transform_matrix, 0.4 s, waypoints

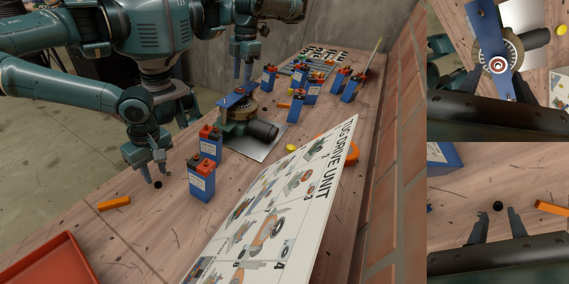R 416 -217 910, 0 0 -100, 20 -98 0, 35. L 330 154 1062, 0 0 -100, 98 -22 0, 56. Base. Camera 789 -303 1315, -62 46 -64, 59 80 1
right matrix: 0.979 0.203 0.004 0.416 0.203 -0.979 0.000 -0.217 0.004 0.001 -1.000 0.910; gripper: 0.035
left matrix: 0.217 0.976 0.003 0.330 0.976 -0.217 0.000 0.154 0.000 0.003 -1.000 1.062; gripper: 0.056
base: 0.000 0.000 0.000

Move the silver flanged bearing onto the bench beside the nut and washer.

right matrix: 0.979 0.203 0.002 0.416 0.203 -0.979 0.000 -0.217 0.002 0.001 -1.000 0.910
left matrix: 0.216 0.976 0.004 0.331 0.976 -0.216 -0.001 0.156 0.000 0.004 -1.000 1.026
